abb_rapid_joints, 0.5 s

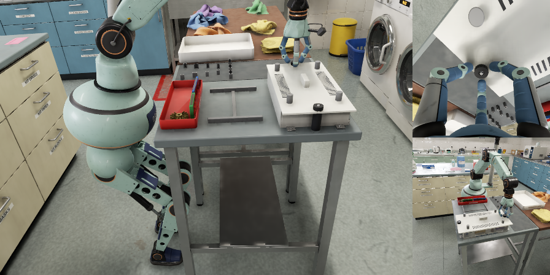R joints -4 36 72 -1 62 166, 581 44 75, 0 0 -100, -95 -32 0, 36, tips 0 -26 146, 24 12 146, -21 14 146. Torso joints 202. Base. Camera 276 -1119 513, -3 84 -54, 100 -1 -7
MoveAbsJ [-4.4,35.7,71.6,-1.0,62.4,166.2], vmax, fine, tool0;
g_MoveTo 36.0;
Set_thumb [0.0,-26.0,146.5];
Set_index [23.7,12.0,146.3];
Set_middle [-21.4,13.9,146.3];
Set_torso [201.9];
Set_base [0.0,0.0,0.0];

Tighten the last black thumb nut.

MoveAbsJ [-4.4,34.3,70.2,-1.0,65.1,166.1], vmax, fine, tool0;
g_MoveTo 35.7;
Set_thumb [0.0,-26.3,145.9];
Set_index [22.4,12.8,146.8];
Set_middle [-22.7,13.3,146.5];
Set_base [-0.2,0.1,0.0];
